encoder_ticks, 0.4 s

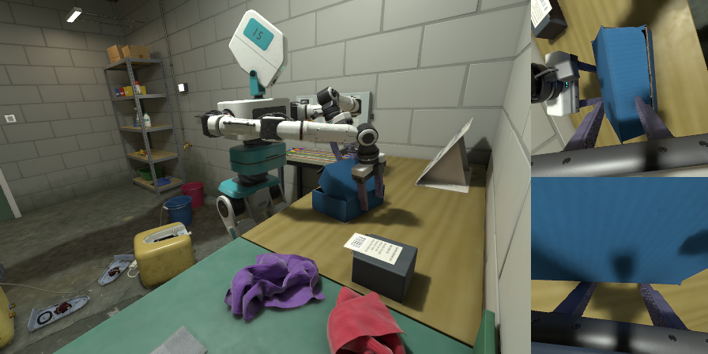R joints 89 -7 -99 32 -73 74 44, 607 56 51, 3 26 -97, 11 96 26, 80. L joints 93 32 -77 115 73 -95 -16, 481 84 185, 42 -5 -91, -90 11 -42, 60. Torso joints 334. Base. Camera 959 -747 437, -72 61 -32, 66 75 -6
3057,1968,927,2415,1219,2889,2546,80,3101,2407,1168,3354,2884,962,1862,60,334,0,0,2048

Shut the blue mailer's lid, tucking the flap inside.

3056,1966,927,2411,1220,2890,2544,80,3068,2413,1145,3365,2842,987,1870,60,334,0,0,2048
